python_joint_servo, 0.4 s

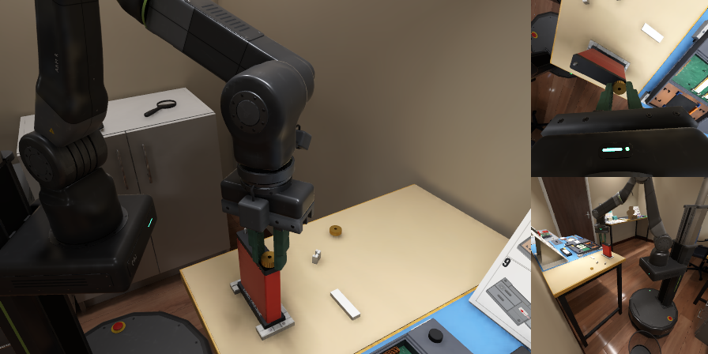R joints 27 32 85 0 63 91, 463 -276 140, 0 0 -100, 89 -46 0, 23. Torso joints 450. Base. Camera 472 -680 504, -2 86 -51, 100 0 -4
arm.servo_j([0.464, 0.559, 1.485, -0.005, 1.099, 1.591])
arm.gripper.move(0.023)
torso.move(0.450)
base.move(0.000, 0.000, 0.000)

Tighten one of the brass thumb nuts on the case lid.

arm.servo_j([0.464, 0.556, 1.491, -0.003, 1.089, 2.573])
arm.gripper.move(0.013)
